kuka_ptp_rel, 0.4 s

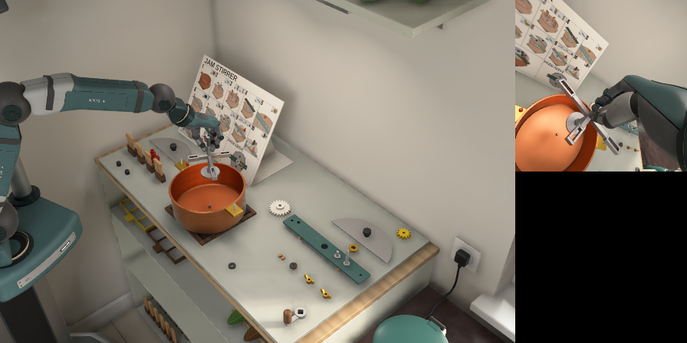R joints -55 16 94 32 0, 387 494 265, 1 1 -100, 57 82 1, 2, tips 15 38 124, 24 54 125, 6 56 126. Torso joints 624. Base. Camera 1208 -564 1270, -41 65 -64, 86 50 -4

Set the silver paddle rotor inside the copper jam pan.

PTP_REL {A1 -0.12, A2 4.02, A3 6.62, A4 -10.65, A5 0.10}
GRIP(0.0)
